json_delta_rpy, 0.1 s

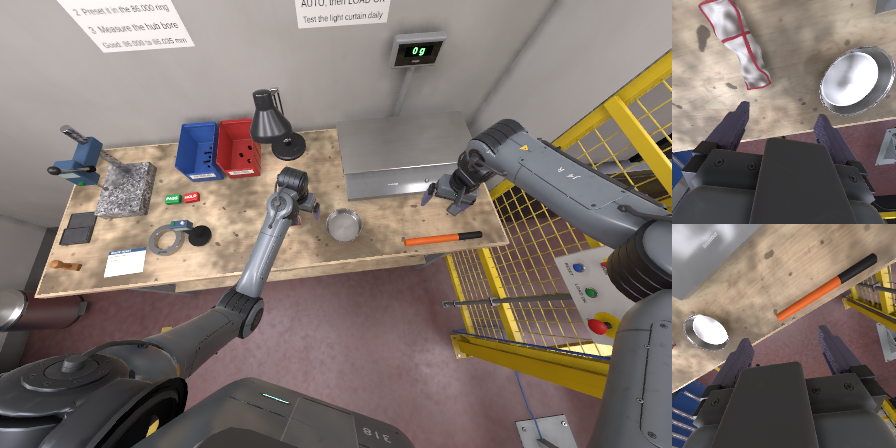R 604 -216 268, 0 0 -100, 0 -100 0, 94. L 505 221 156, 0 0 -100, 0 -100 0, 94. Base. Camera 214 15 902, 35 10 -93, 27 -96 0

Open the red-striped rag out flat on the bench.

{"base": {"forward": 8.0, "left": 1.0, "turn_left": -1.9}}
